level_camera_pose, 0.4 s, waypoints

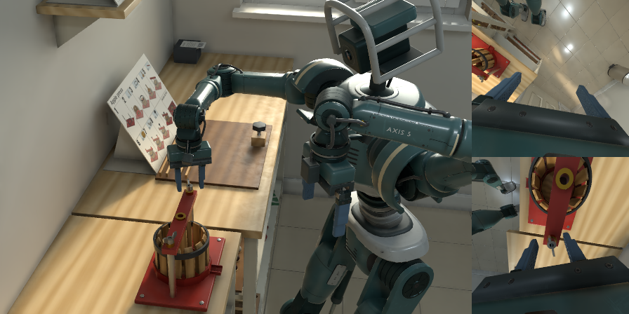R -113 942 1394, 0 100 -1, -97 0 -25, 50. L 168 678 923, 0 100 0, 36 0 -93, 110. Base. Camera 1158, 1 52 85, 100 -1 0
R472736599500600499403500475050 L542670481500600500536500407110 B500500500

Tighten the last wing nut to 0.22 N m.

R462736593
